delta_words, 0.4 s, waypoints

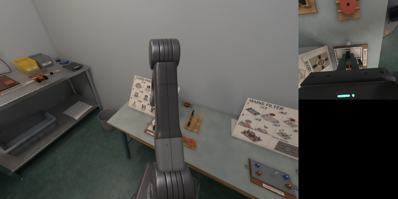R 102 706 564, 0 100 0, -48 0 -88, 13. Base. Camera 790, 0 64 77, 100 0 0

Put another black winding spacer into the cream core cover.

R left 1 down 5 close 13 B500500500
